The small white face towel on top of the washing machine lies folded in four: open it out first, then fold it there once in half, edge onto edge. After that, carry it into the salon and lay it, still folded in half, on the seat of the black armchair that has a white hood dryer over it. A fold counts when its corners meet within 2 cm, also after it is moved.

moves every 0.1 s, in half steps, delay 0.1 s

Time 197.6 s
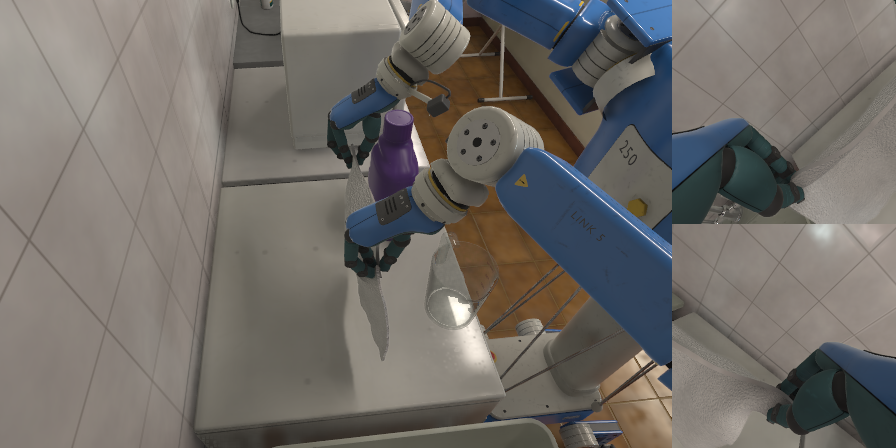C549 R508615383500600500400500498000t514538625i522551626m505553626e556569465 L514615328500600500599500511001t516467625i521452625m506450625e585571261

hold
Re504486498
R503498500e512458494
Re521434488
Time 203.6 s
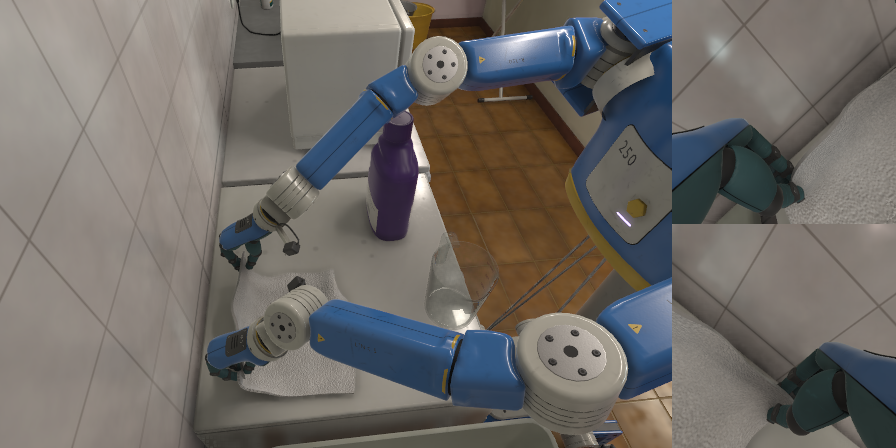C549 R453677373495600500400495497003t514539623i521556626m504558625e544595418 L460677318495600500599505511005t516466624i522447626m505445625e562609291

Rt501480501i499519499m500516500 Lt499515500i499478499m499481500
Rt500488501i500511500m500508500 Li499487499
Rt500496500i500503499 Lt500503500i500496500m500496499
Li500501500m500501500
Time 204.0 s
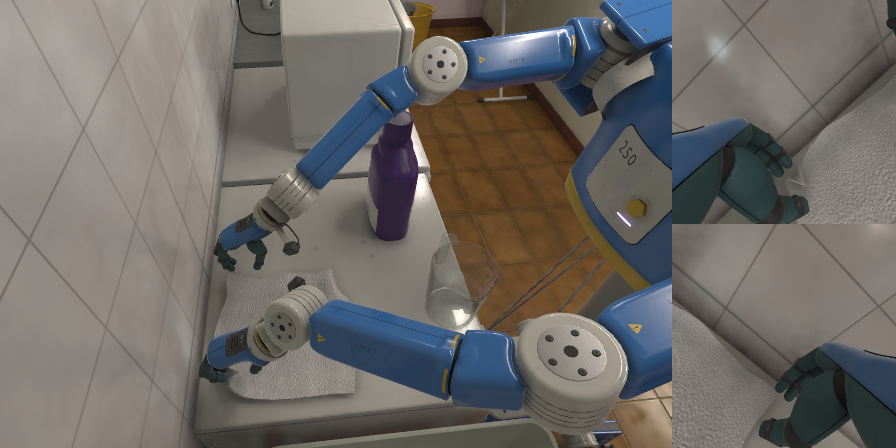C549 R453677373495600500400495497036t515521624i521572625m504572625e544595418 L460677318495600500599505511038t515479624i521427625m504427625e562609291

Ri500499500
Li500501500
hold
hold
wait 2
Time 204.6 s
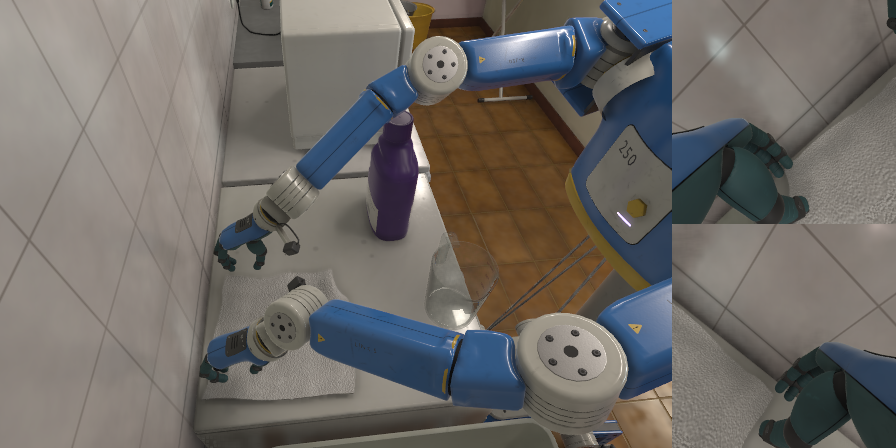C549 R453677373495600500400495497035t515521624i521572625m504572625e544595418 L460677318495600500599505511035t515479624i521428625m504428625e562609291

hold
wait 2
R503478502 L502478501
R506456502 L506456502
R520430503e498438519 L520432503e504460471
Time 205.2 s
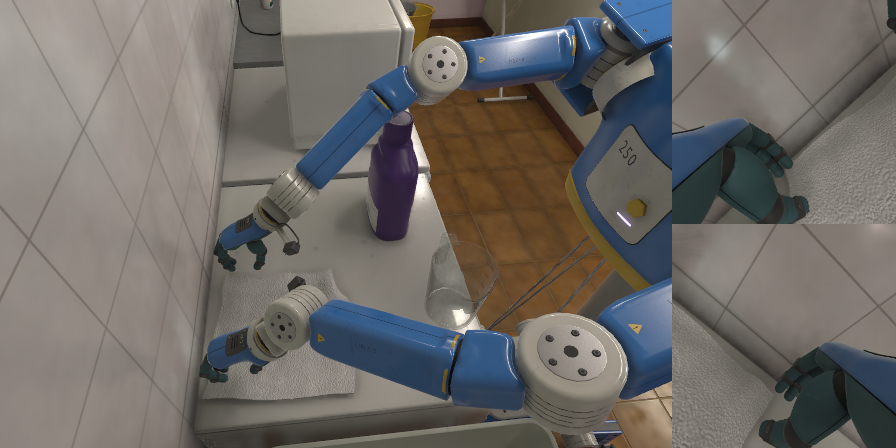C549 R453675373495600500400495497035t515521624i521572625m504572625e544592419 L459675318495600500599505511035t515479624i521428625m504428625e563607290

R542422504501500498500t500494500i500506500m500506500e501416528 L542424504t500506500i500493500m500493500e513452450
R570432507t500488500i500513500m500512500e508406539 L568432506500500497500t500512500i500488500m500487500e525454439
R592454507501498496500e512416541 L590454507501500496500e532466434
R601468508499498494500i500507500e516424539 L598468509501500496500
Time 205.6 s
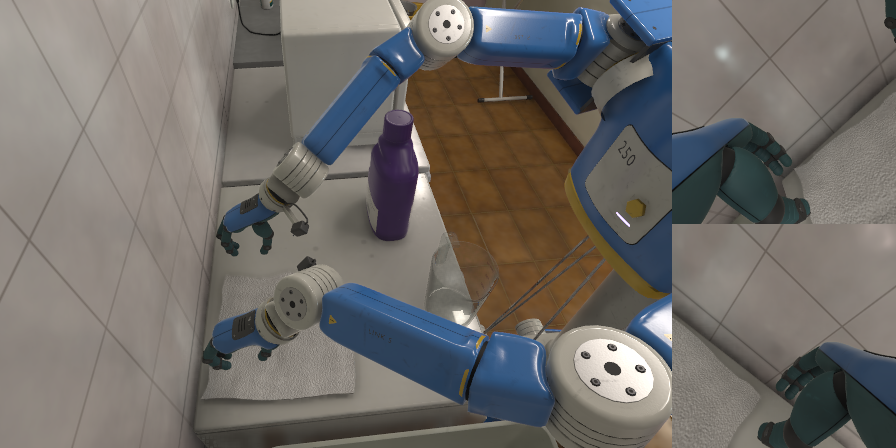C549 R462662374495600500400495497051t515514624i521580626m504580625e545573426 L469662319495600499599505511051t515486624i521420625m504419625e567598277

R601472508499498494500e519432534 L601474508501500496500
R600474507501498496500 L600476510499500494500
R594476508502498494500 L596476509499500494500
R577480507 L577480507501500496500
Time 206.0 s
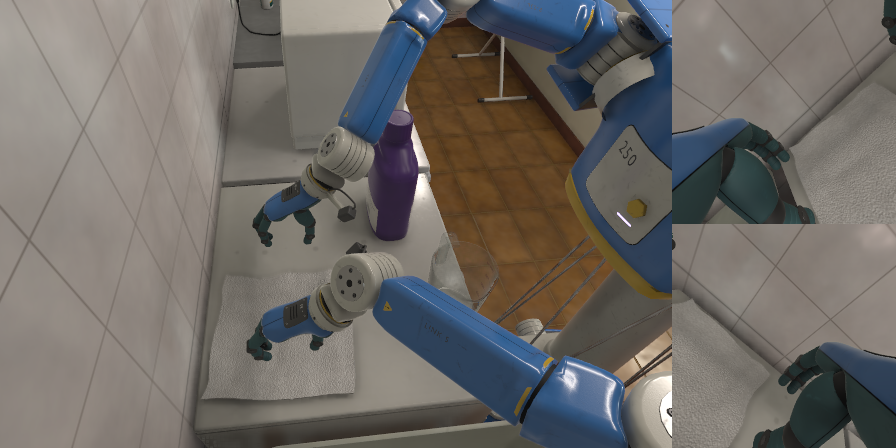C549 R482657375497600500400497496059t515510624i521584626m504584625e549560434 L488657320498600499599503511060t515491624i521416625m504416625e576593266

R556486505 L555486506501500496500
R530492503500500497500 L528492503
hold
hold
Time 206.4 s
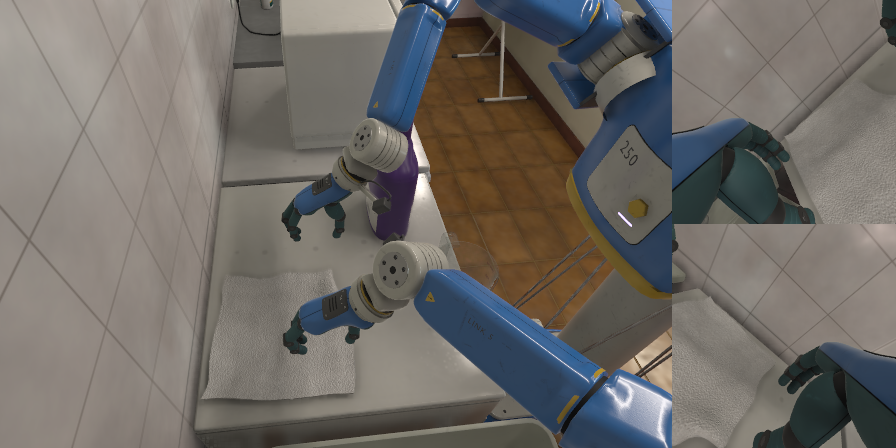C549 R492654376499600500400500496060t515509624i521584626m504584625e551557436 L498655321499600500599501511060t515491624i521416625m504416625e579592263

L500498503
hold
hold
R493512500t500495500i500505500m500505500e494510485 L503496502500508500500
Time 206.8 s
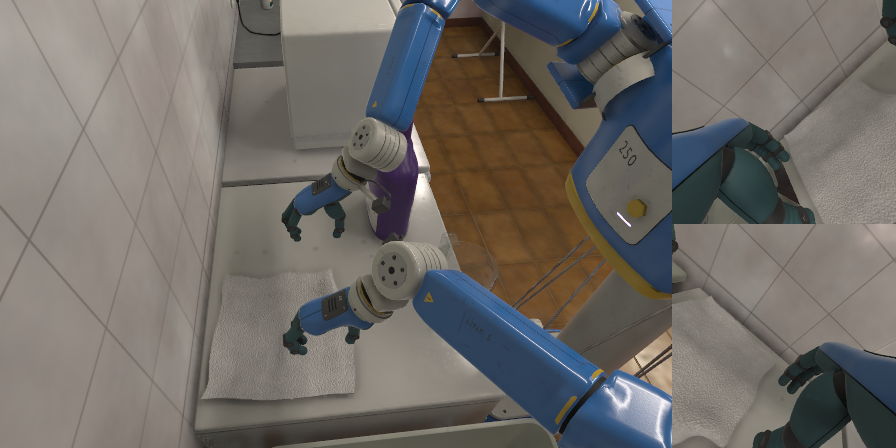C549 R492655376500600500400500495060t515509624i521584626m504584625e551557436 L498655321500600500599500511060t515491624i521416625m504416625e578592263

R482530497 L502496501500516500500
R469550492499500502500 L500498500500524500500
R460564487 L500498500500530500500
R454572485500498503500 L502498501500536500500
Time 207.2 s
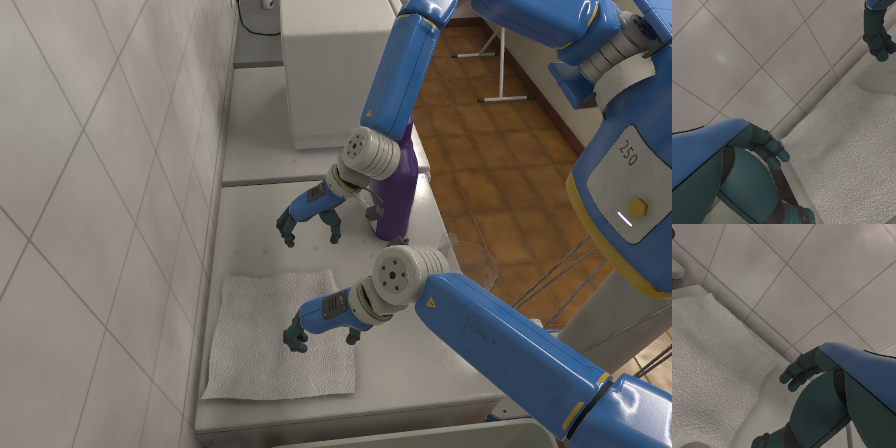C549 R487662375500600500400500496069t515505624i521589626m504589625e548565432 L498655321500600500600500499060t515491624i521416625m504416625e580591261

R454572488499498504500e479574462 L502498501502536501500e510492490
R460568490e485568464 L503498500502534501500
R469562492 L503496502500530500500
R481556496 L503496502500522500500
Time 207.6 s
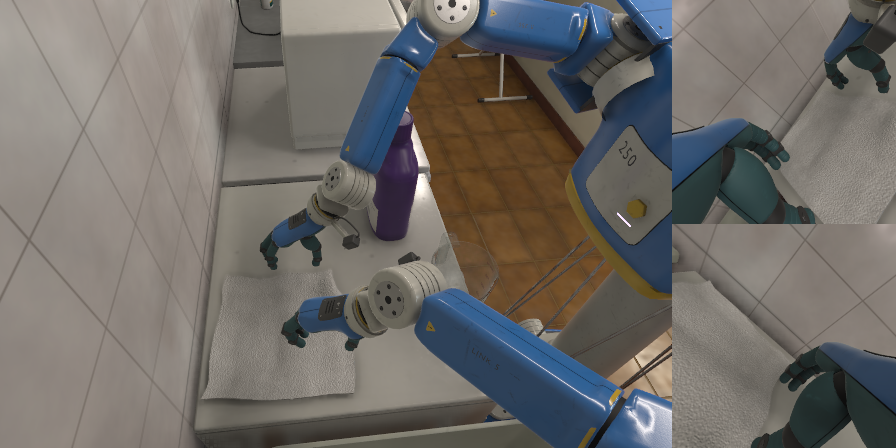C549 R478677372498600500400498495069t515505624i521589626m504589625e544578425 L497655321499600500597501475060t515491624i521416625m504416625e582590259

R488546499 L502496501500516500500
R496540502 L502496501500512500500
R502534501 L503496502500510500500
R503520502
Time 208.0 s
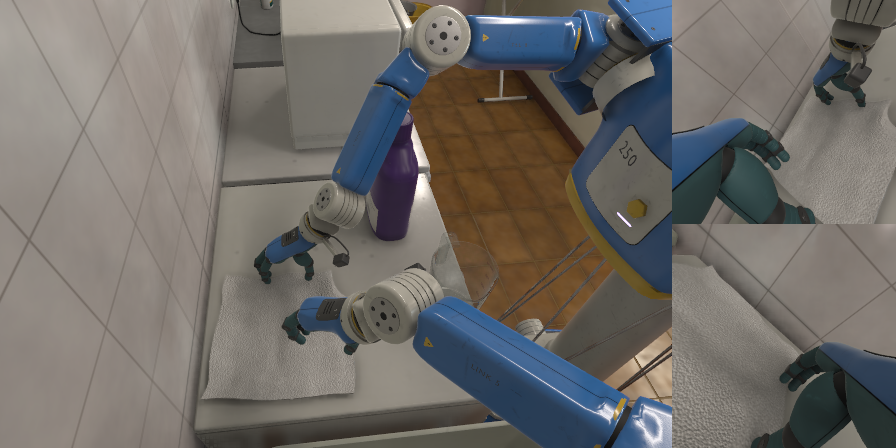C549 R475687371498600500400498495069t515505624i521589626m504589625e543587423 L497655321500600500593500464060t515491624i521416625m504416625e583590259

hold
hold
hold
Rm500501500
hold
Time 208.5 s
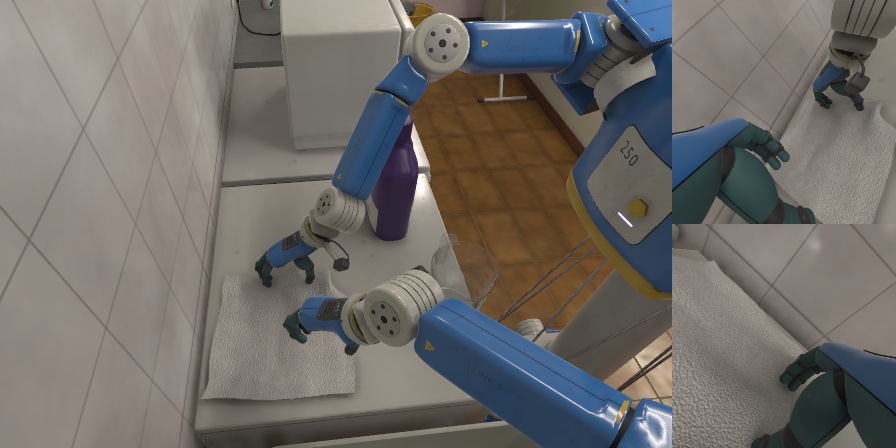C549 R475688371498600500400498495070t515504624i521589626m504589625e543587423 L498655321500600500593501463060t515491624i521416625m504416625e583590259

L500498503
L499500504
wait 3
Rt500502500
R500504503t501510500i500495500m500497500
R498504503t501520499i500488500m500493500
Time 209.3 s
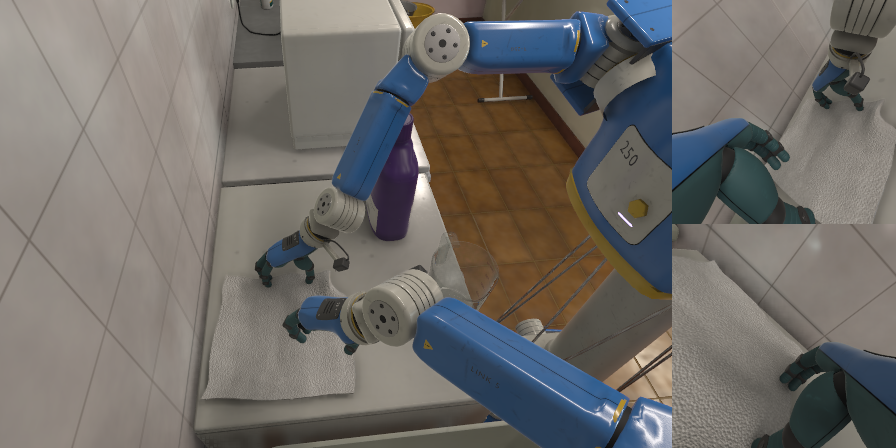C549 R475688371498600500400498495070t515504624i521589626m504589625e543587423 L498655322500600500593501463060t515491624i521416625m504416625e582590259

R496502502t502532496i500480499m500489499
R494502501t502534493i499478497m500487498
R494502501i499482496m500487498
R496502502t501510498i500490498m500490499
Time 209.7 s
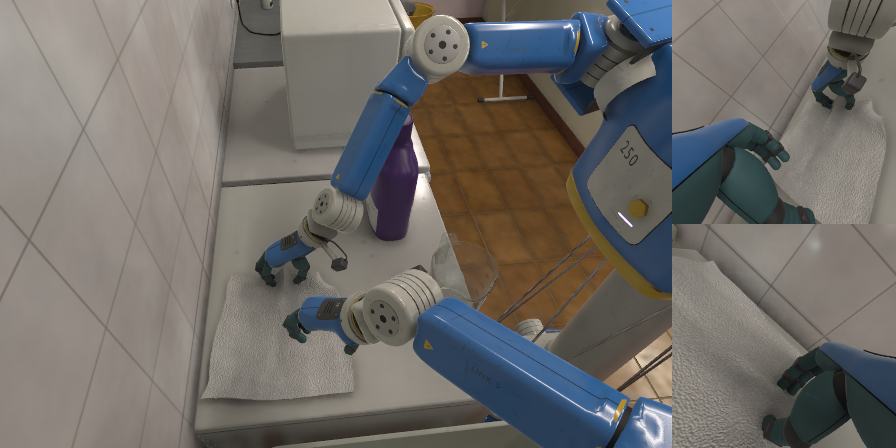C549 R474688371498600500400498495020t517537620i520568624m504576624e543588422 L497655321500600500593501463060t515491624i521416625m504416625e582590259

R496500502t499496502i500499500m500497500
R496498502t498485505i501507502m500502502
R496498502t498479505i501512503m500506502
R496500502i501509503m500503502
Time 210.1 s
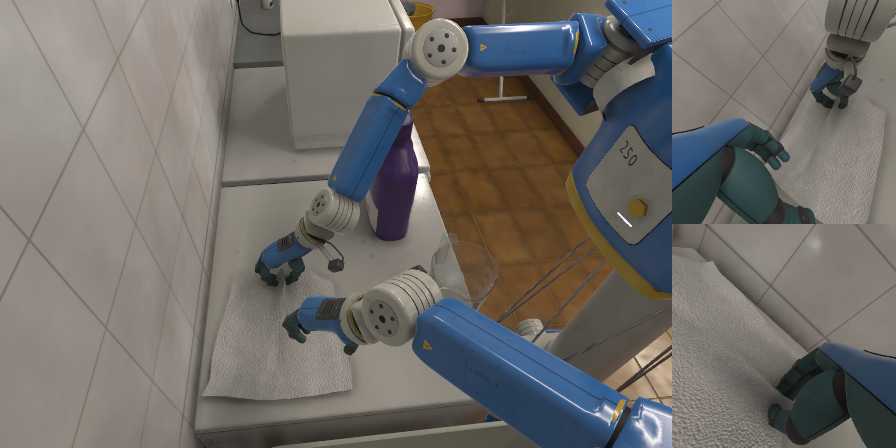C549 R473688371498600500400498495021t516533622i521566624m504571624e543589422 L498655322500600500593501463060t515491624i521416625m504416625e582590259

R496502502t499486502i500506501
R496504502t500496501i500499500m500497500
R496504502t500505500i500498500m501500500
R498504503t501513498i500493499m500498499
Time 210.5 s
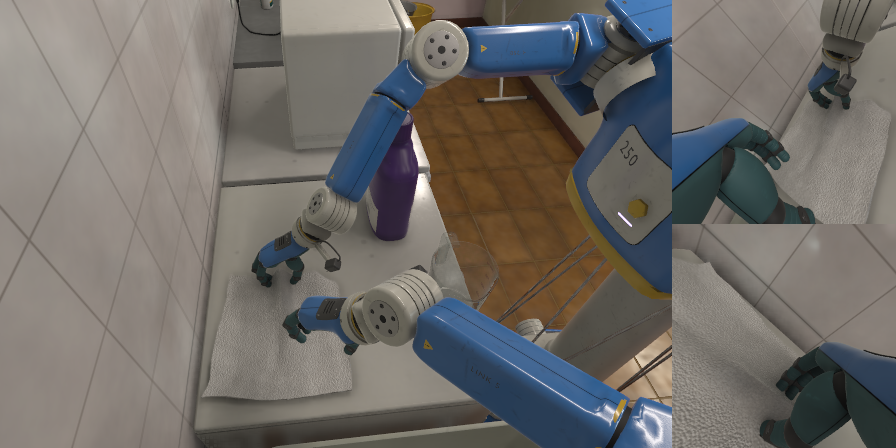C549 R471687371498600500400498495036t515521624i521572625m504573625e543590422 L498655321499600500593501463060t515491624i521416625m504416625e582590259

R496504502t502524494i499488497m500496498
R493504502t503531489i499481494m500491497
R493502502t503525490i499484495m500491498
R496498502i500487496m500493499
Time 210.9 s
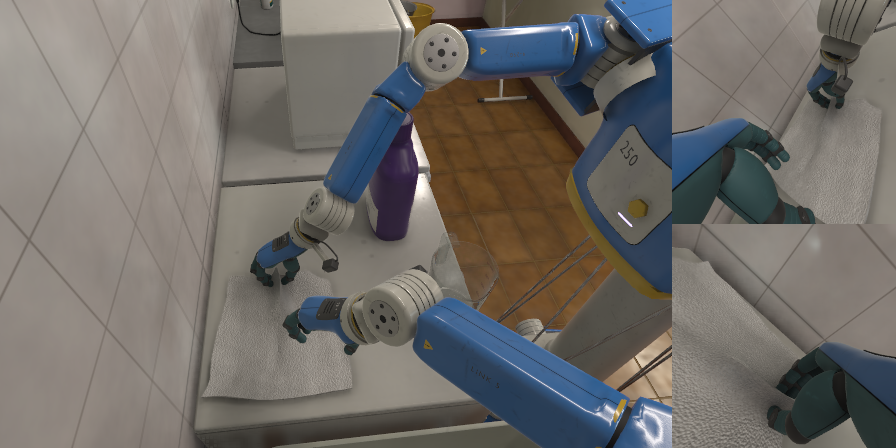C549 R470688371498600500400498495006t517543619i521561623m504566623e543591421 L497655321500600500593501463060t515491624i521416625m504416625e582590259

R498498503t502515494i500487496m500495499
R496500502t502516493i500486495m500495499
Rt502517493i499485495m500494499
Rt501516493
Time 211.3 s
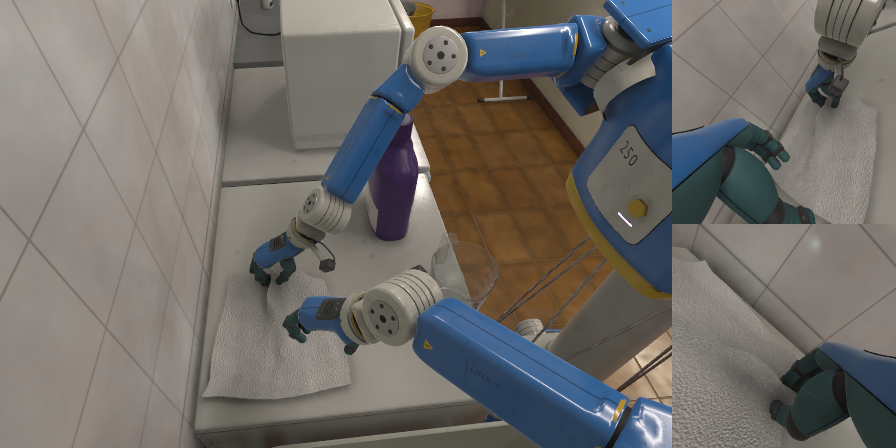C549 R469688371498600500400498495003t517544620i521561623m504564623e543592421 L498655322500600500593501463060t515491624i521416625m504416625e582590259

Rt501514495i499486496
Rt501511496i500488497m501496499
R502502504t500508498i500491498m501497500
Rt501516493i499485495m500494498
Rt502521490i499482493m500492497
R503494502t502522490
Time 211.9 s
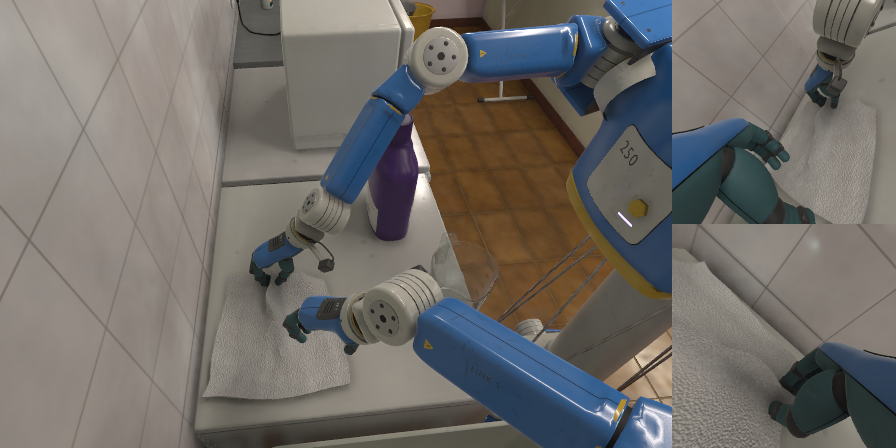C549 R469688371497600500400497495003t517543621i521560625m504562624e543592421 L498655321499600500593501463060t515491624i521416625m504416625e582590259

R500480503
R499462502
R497448500t501519491
R498444499t501518492i499483494
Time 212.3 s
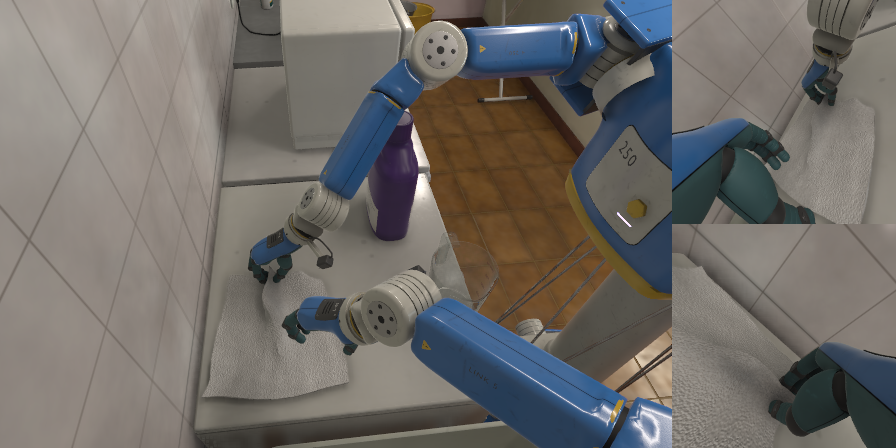C549 R468682370498600500400498495002t517544622i521561625m504562624e543588422 L497655322500600500593500463060t515491624i521416625m504416625e582590259

R500452500t501516493i499484494m500494498
R500464500t501515493e502478497
Rt500514494i499485494e500490493
Rt500513495i499486495m501495498
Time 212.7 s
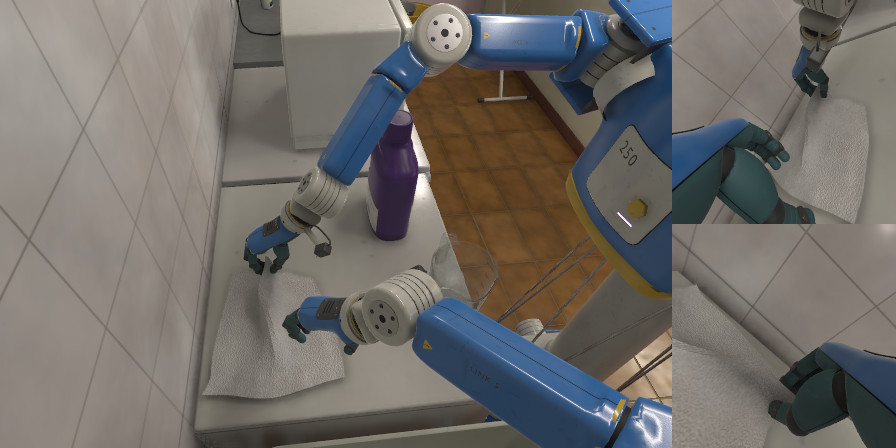C549 R467675370498600500400498495003t517543622i521561625m504561624e544583423 L497655322500600500593501463060t515491624i521416625m504416625e582590259

R502498504t500512495i499487495
Rt500511496i499487496
hold
Rm500496499
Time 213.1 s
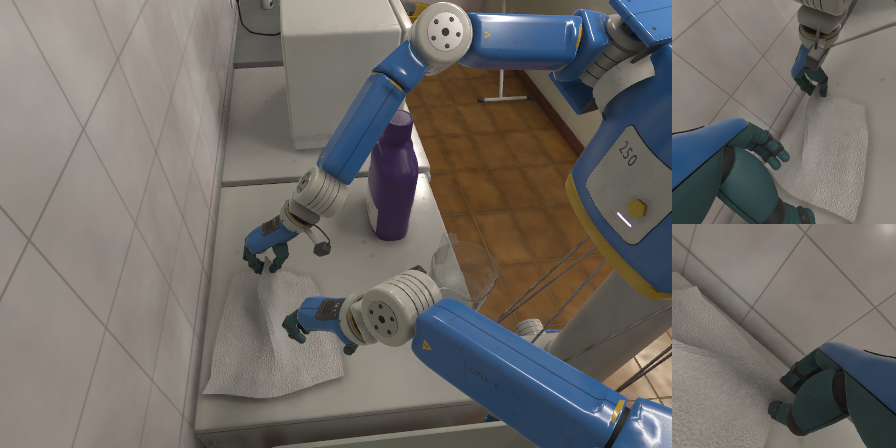C549 R467675370498600500400498495004t517543622i521561626m504562625e544583423 L497655321500600500593501463060t515491624i521416625m504416625e582590259

Rt500511496
Rt500510497i500488496
R503498502t499508497i500490496
R503506502t499507498i499490497
R503518502t499505498i499491497m500497499
R502526501t499504499
R502526501t499503499i500492498
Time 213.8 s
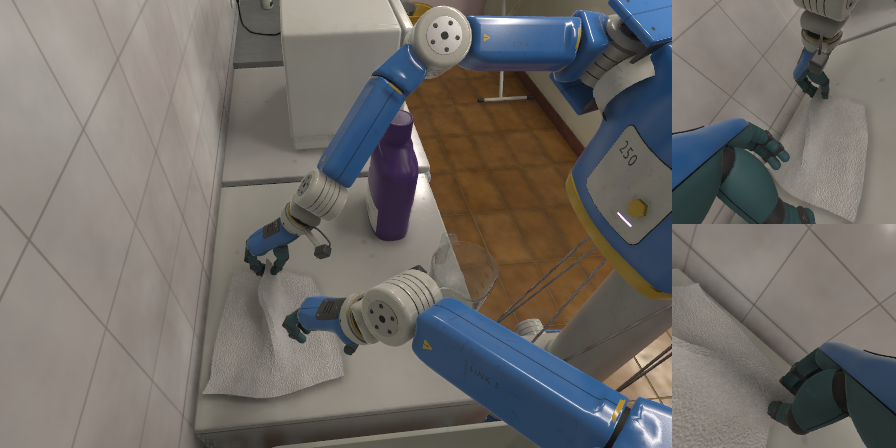C549 R467679370498600500400498495004t517542623i521562626m504562625e544585422 L497655322500600500593501463060t515491624i521416625m504416625e582590259

R502526501m500498499
R503528502t499503499i500493498
R503526502t499502499i500494498
R503526502t499502500
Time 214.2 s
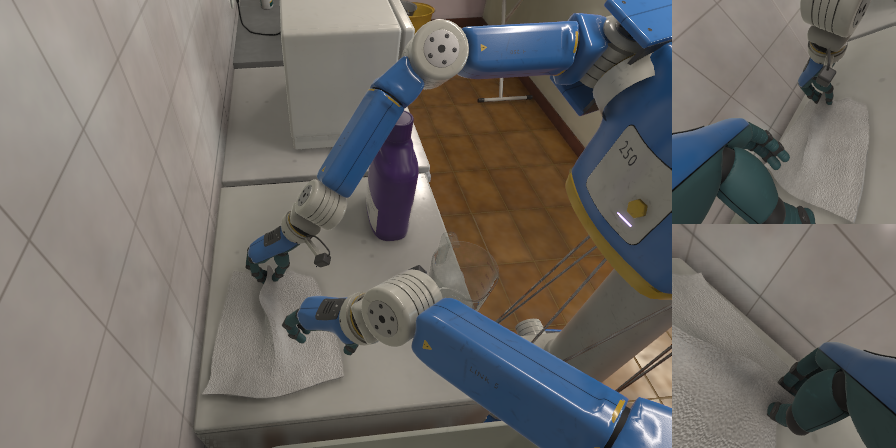C549 R467684370498600500400498495005t517541623i522560626m504561625e543590421 L497655321500600500593501463060t515491624i521416625m504416625e582590259

R503516502
R502506501t499503499
Ri499496499
Rt499501500m500499500
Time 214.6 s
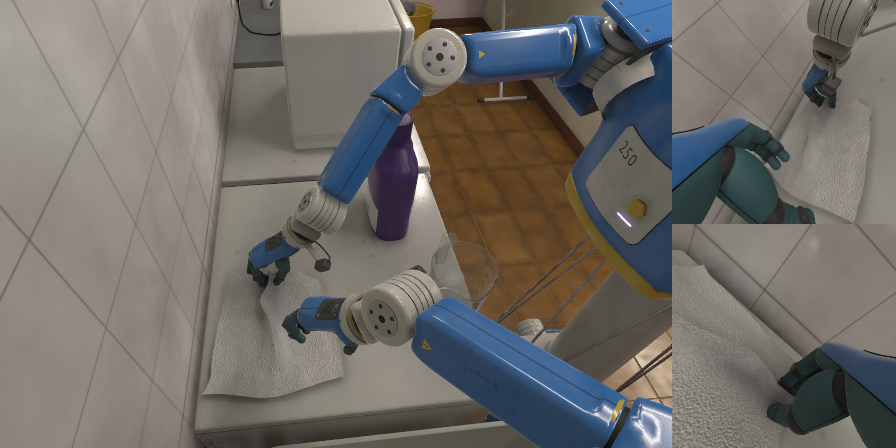C549 R467687370498600500400498495005t516540623i522560626m504561625e543592421 L497655322500600500593501463060t515491624i521416625m504416625e582590259

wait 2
R503500502i500497499
hold
R508498503t499498500i500498499
R510498503t499492500i500502499m500502500
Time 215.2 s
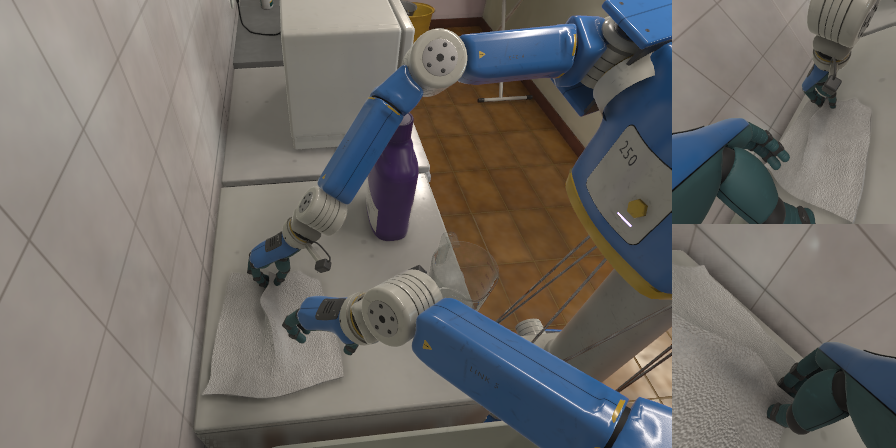C549 R467687370498600500400498495006t516540624i521560626m504561625e543592421 L497655321500600500593501463060t515491624i521416625m504416625e582590259

R510498503t499490500i500504499m500503500
R508496503t500488500i500507500m500505500
R509496502t500490500m500504500
R510496503t500489500i500506500m500506500
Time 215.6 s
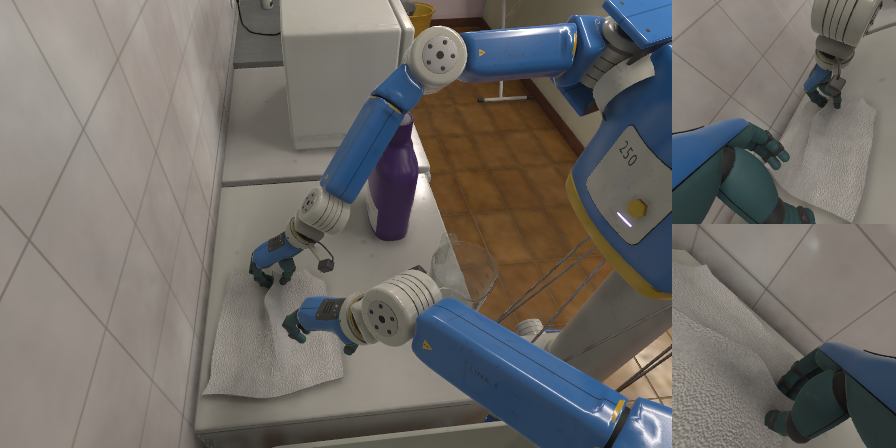C549 R469687370498600500400498495021t515529624i521565625m504565625e543591421 L497655321500600500593500463060t515491624i521416625m504416625e582590259

R510496503t500494500i500504500m500504500
R510496503t500493500i500505500m500505500
R509498502t500498500
R508498503t500497500i500505500m500505500
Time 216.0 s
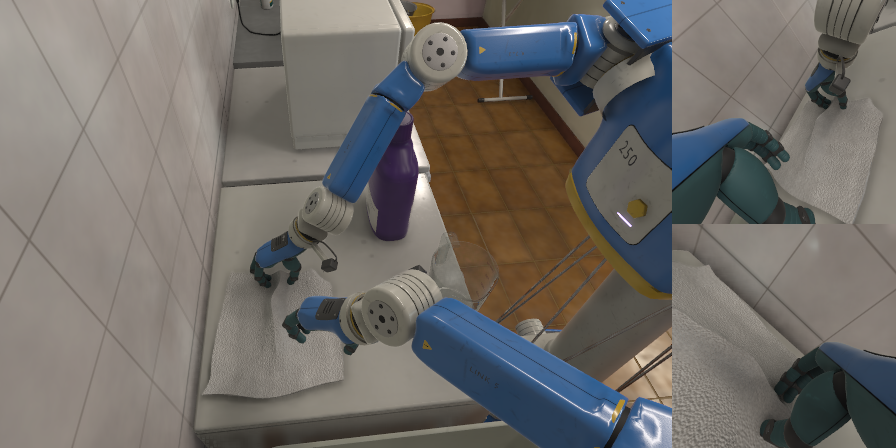C549 R471687370498600500400498495035t515521624i521571625m504571625e543590422 L497655322500600500593501463060t515491624i521416625m504416625e582590259

R508498503t500498500m500504500
R510496503t500494500i500506500m500506500
R510496503t500494501
R510496503t501491500i500506500m500506500
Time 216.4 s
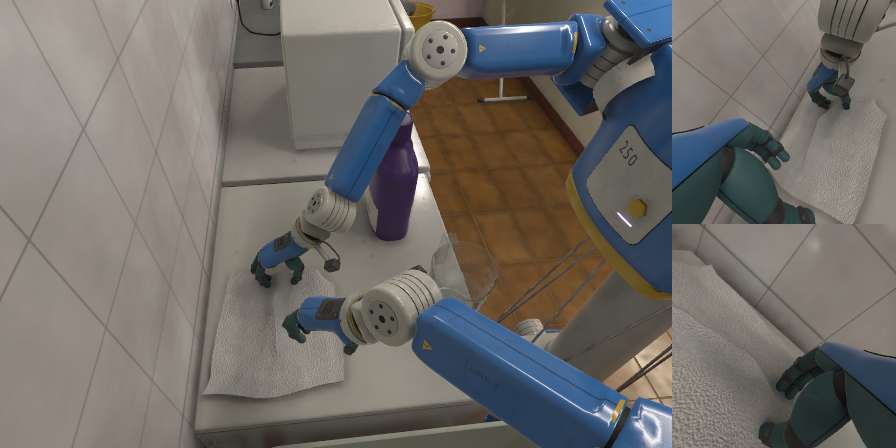C549 R472687370498600500400498495044t515517624i521576625m504577625e543589423 L497655321500600500593501463060t515491624i521416625m504416625e582590259

R510498503t501495500m500504500
R510498503t500494500i500505500m500505500
R509498502t500497500
R509498502t500495500i500505500m500505500
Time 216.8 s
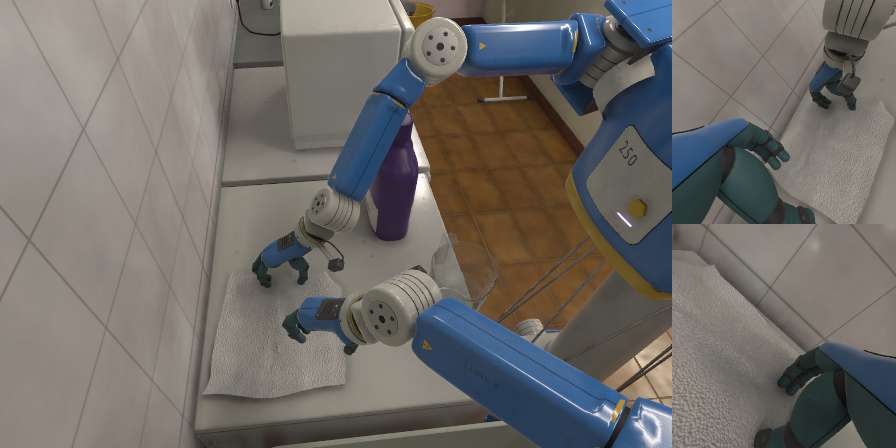C549 R473687371498600500400498495057t515510624i521582625m504582625e543589423 L497655321500600500593501463060t515491624i521416625m504416625e582590259

R510498503t500495500
R510498503t500493500i500506500m500506500
R510498503t500493500i500504500m500504500
R509498502
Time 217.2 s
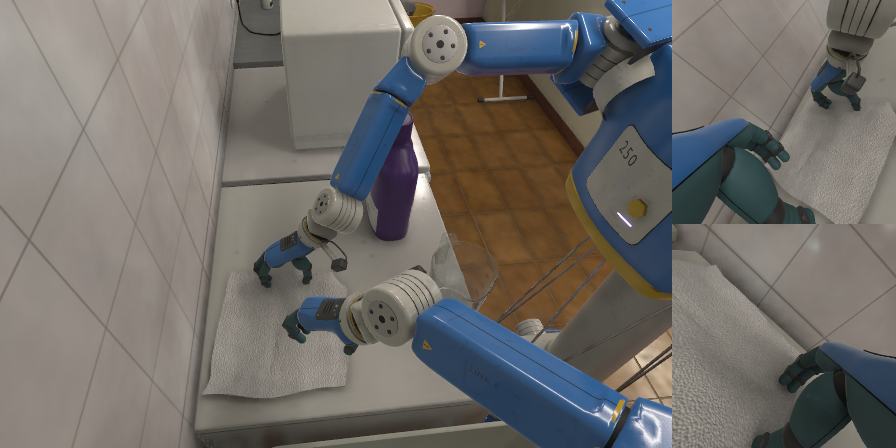C549 R475687371498600500400498495068t515505624i521588625m504588625e543588424 L497655321500600500593501463060t515491624i521416625m504416625e582590259

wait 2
Rt500499500
Rt500501500
R503496502
R506484502t500502500
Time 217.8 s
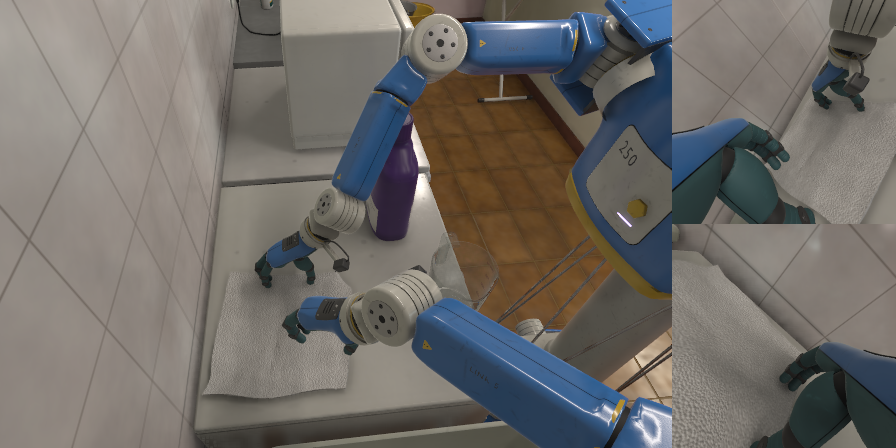C549 R476687371498600500400498495072t515502624i521589625m504589625e543588424 L497655321500600500593501463060t515491624i521416625m504416625e582590259

R510470503t500503500i500496500m500496500
R528470506t500505500i500495500m500495500
R550478507500498503500t500505500
R557494507m500499500
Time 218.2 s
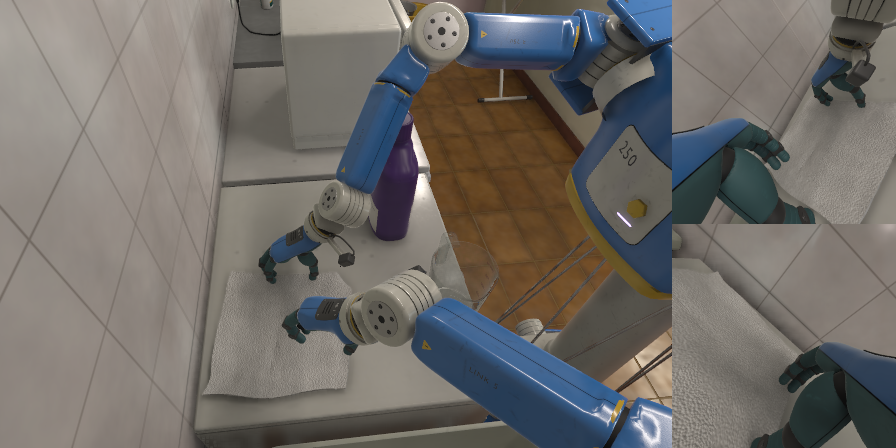C549 R480683371497600500400497494064t515506624i521585625m504585625e544583428 L497655321500600500593500463060t515491624i521416625m504416625e582590259

R550504507t500516500i500490500m500495500e501488508
R532516507t500503500i500498500m500499500
R518522503t500499500i500502500
R509520502m500502500
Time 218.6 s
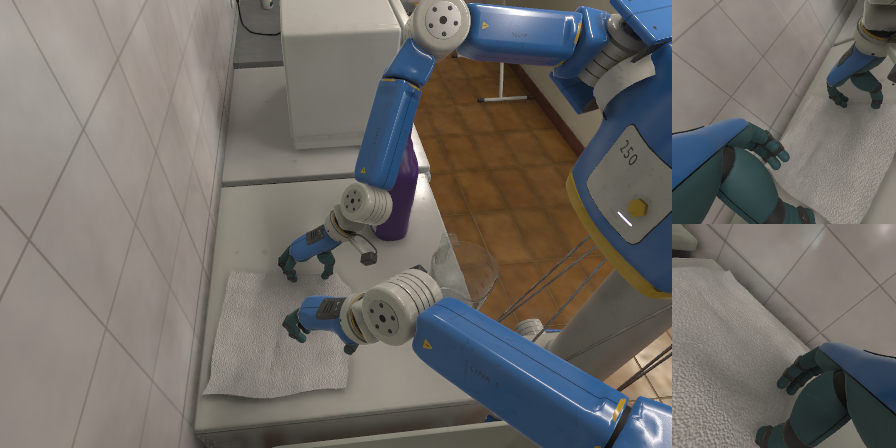C549 R487685372497600500400497494054t515512624i521581625m504583625e544582429 L497655322500600500593501463060t515491624i521416625m504416625e582590259

hold
hold
hold
hold
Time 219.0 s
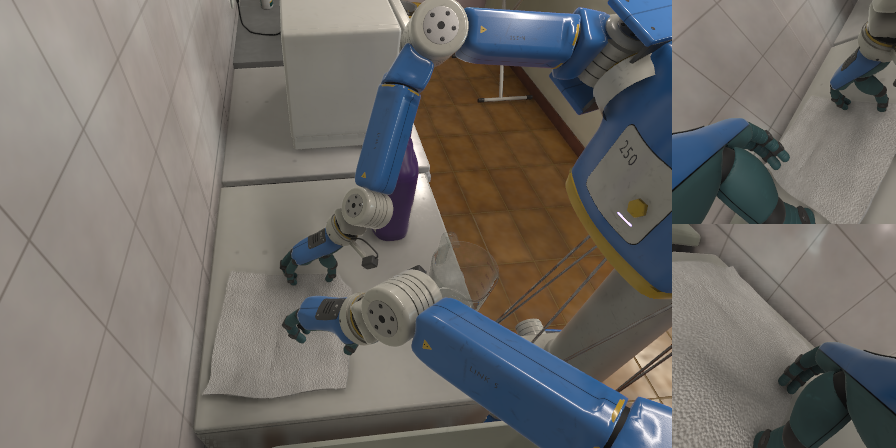C549 R488687372497600500400497494059t515510624i521584625m504584625e544583429 L497655322500600500593501463060t515491624i521416625m504416625e582590259

R500502503
Rt500498500
R502504501
Rt500505500i500495500m500495500
hold
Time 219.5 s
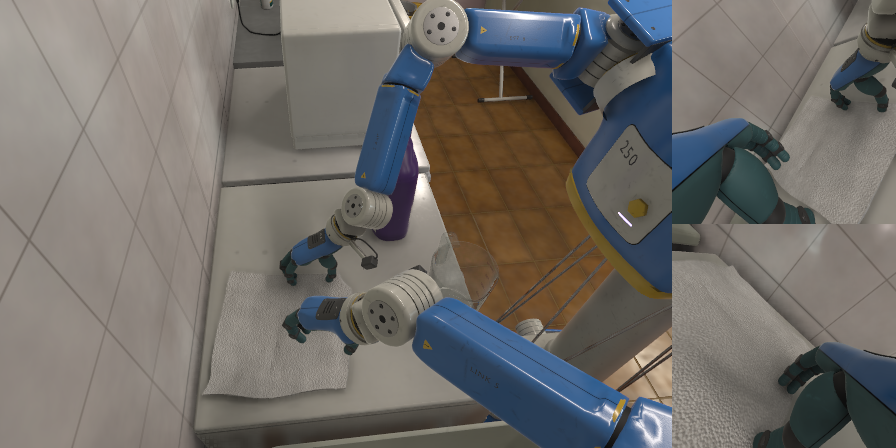C549 R487687372497600500400497494059t515510624i521583625m504583625e543583429 L497655322500600500593501463060t515491624i521416625m504416625e582590259

Ri500495500m500495500
R500502503t500505500i500495500m500495500
Ri500495500m500495500
Rt500505500i500495500m500495500
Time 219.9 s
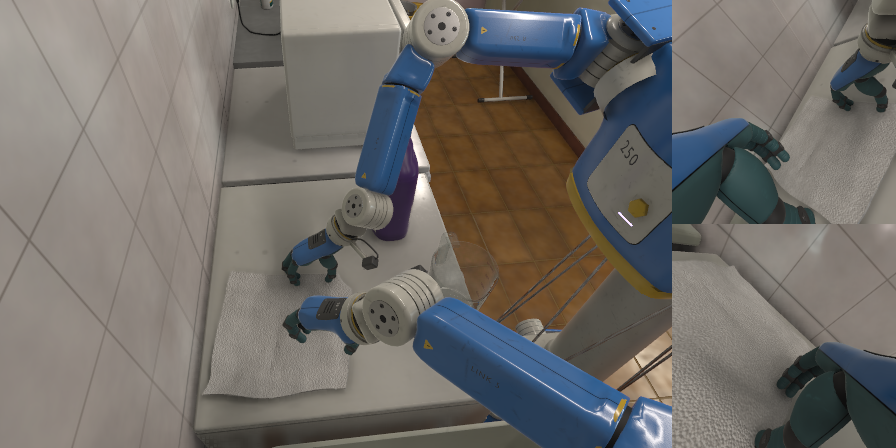C549 R488687372497600500400497494049t515512624i521576625m504576625e544583429 L498655322500600500593501463060t515491624i521416625m504416625e582590259

Rt501500500i500495500m500495500
Ri500495500m500495500
Ri500495500m500495500
Ri500495500m500495500
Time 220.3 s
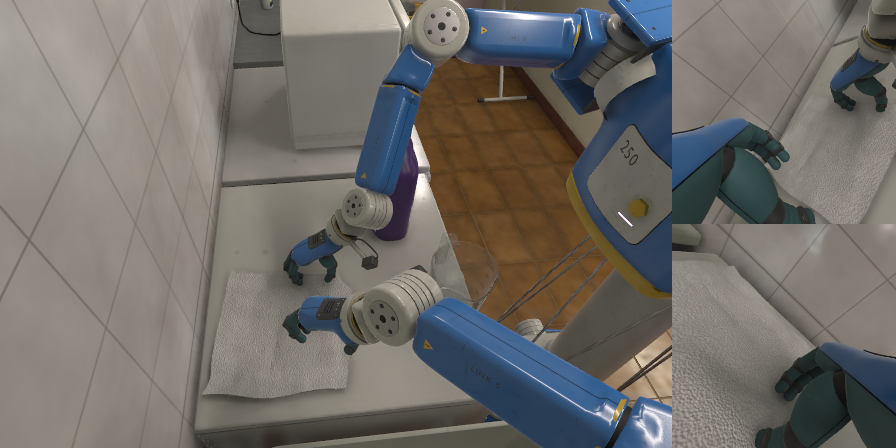C549 R488687372497600500400497494043t515512624i521570625m504570625e544583429 L497655322500600500593501463060t515491624i521416625m504416625e582590259

Ri500495500m500495500
Ri500495500m500495500
R500504503i500495500m500495500
Ri500495500m500495500
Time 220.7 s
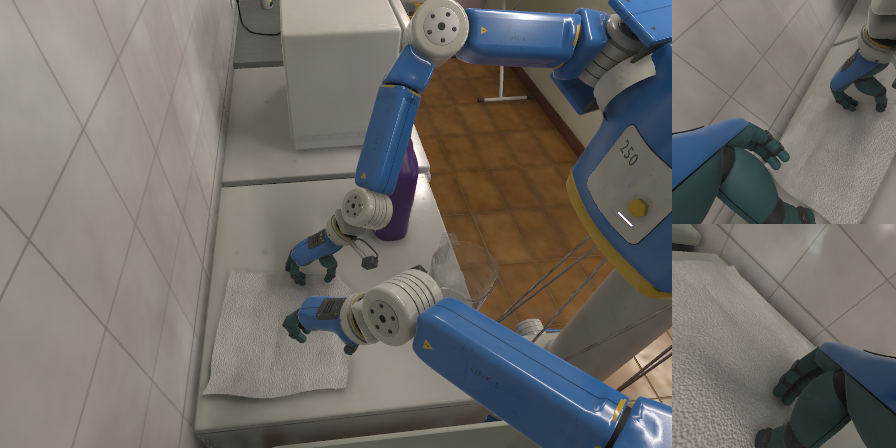C549 R487687372497600500400497494037t515512624i521564625m504564625e543583429 L498655322500600500593501463060t515491624i521416625m504416625e582590259

Ri500495500m500495500
Ri500495500m500495500
R503506502i500495500m500495500
Ri500494500m500495500
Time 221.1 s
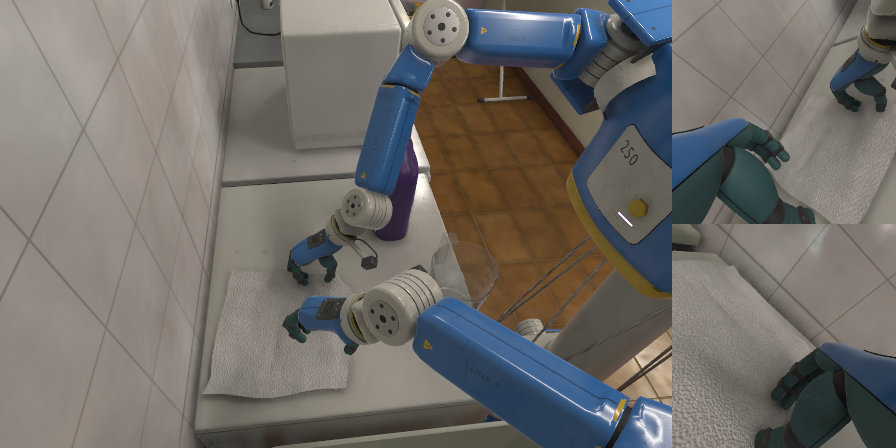C549 R487687372497600500400497494032t515512624i521559626m504558626e543584429 L498655322500600500593501463060t515491624i521416625m504416625e582590259

Ri500494500m500495500
Ri500493499m500494499
Ri500492499m500494500
Ri500492498m500494499
